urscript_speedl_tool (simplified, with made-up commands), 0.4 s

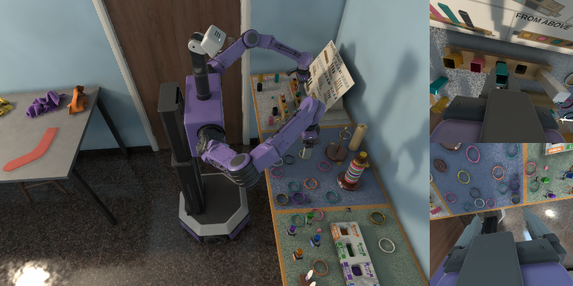R 285 949 751, 0 100 0, 4 0 -100, 94. L 421 1180 1384, 0 100 0, 2 0 -100, 25. Base. Camera 1263, -7 77 64, 100 9 0

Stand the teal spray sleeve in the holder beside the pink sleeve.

right: speedl(in_tool([0.000, 0.000, 0.000, 0.00, 0.00, 0.00]), a=5)
right: rq_move(0)
left: speedl(in_tool([-0.001, -0.002, 0.021, 0.02, -0.01, 0.02]), a=5)
left: rq_move(199)
set_base([0.000, 0.000, 0.000])
